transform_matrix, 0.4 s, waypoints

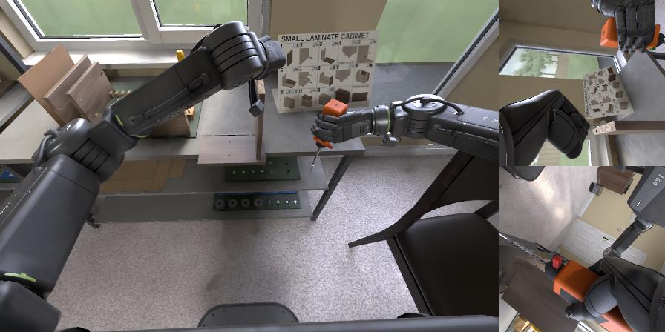R 532 -194 986, 76 56 -33, -61 78 -9, 25, tips 13 11 105, 17 55 106, 4 43 100, -11 41 96, -23 48 90. L 595 -52 1091, 69 17 -70, -45 86 -24, 0, tips 18 -37 68, 14 -40 105, 5 -37 62, -8 -33 55, -19 -32 50. Base. Head -2 52. Camera 130 -5 1344, 61 -2 -79, -4 -100 0
right matrix: -0.206 -0.615 0.761 0.532 -0.274 0.783 0.558 -0.194 -0.939 -0.094 -0.330 0.986; gripper: 0.025; thumb: 0.013 0.011 0.105; index: 0.017 0.055 0.106; middle: 0.004 0.043 0.100; ring: -0.011 0.041 0.096; little: -0.023 0.048 0.090
left matrix: -0.564 -0.452 0.691 0.595 -0.484 0.859 0.168 -0.052 -0.669 -0.239 -0.704 1.091; gripper: 0.000; thumb: 0.018 -0.037 0.068; index: 0.014 -0.040 0.105; middle: 0.005 -0.037 0.062; ring: -0.008 -0.033 0.055; little: -0.019 -0.032 0.050
base: 0.000 0.000 0.000
head: -0.035 0.907

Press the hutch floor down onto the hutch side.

right matrix: -0.207 -0.615 0.761 0.532 -0.277 0.783 0.557 -0.194 -0.938 -0.095 -0.333 0.987; gripper: 0.010; thumb: 0.010 0.034 0.103; index: 0.017 0.040 0.102; middle: 0.004 0.032 0.093; ring: -0.008 0.033 0.091; little: -0.021 0.041 0.087
left matrix: -0.581 -0.714 0.390 0.636 -0.754 0.653 0.073 -0.051 -0.307 -0.252 -0.918 1.106; index: 0.014 -0.041 0.105; middle: 0.005 -0.037 0.063; ring: -0.009 -0.033 0.056
head: -0.037 0.907
